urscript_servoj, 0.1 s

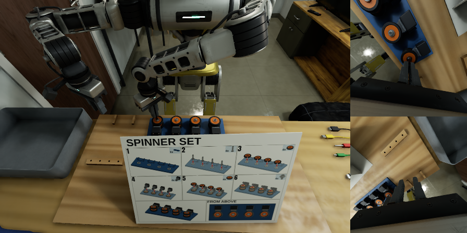R joints 85 78 -81 122 91 -94 70, 352 -322 191, 0 1 -100, -43 -90 -1, 24. L joints 99 -18 -112 87 -80 67 -34, 295 -149 96, 1 2 -100, 70 -71 0, 4. Torso joints 410. Base. Camera 701 -24 593, -62 -6 -78, -5 100 -4
servoj([1.4862, 1.3590, -1.4192, 2.1322, 1.5961, -1.6342, 1.2171]) # right
rq_move(200) # right
servoj([1.7305, -0.3227, -1.9602, 1.5139, -1.3900, 1.1641, -0.5929]) # left
rq_move(245) # left
set_torso([0.410])
set_base([0.000, 0.000, 0.0000])

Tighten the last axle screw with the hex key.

servoj([1.4861, 1.3584, -1.4194, 2.1312, 1.5961, -1.6342, 1.2168]) # right
servoj([1.7155, -0.3059, -1.9498, 1.5368, -1.4221, 1.1716, -0.8971]) # left
rq_move(255) # left
set_base([0.000, 0.000, 0.0001])
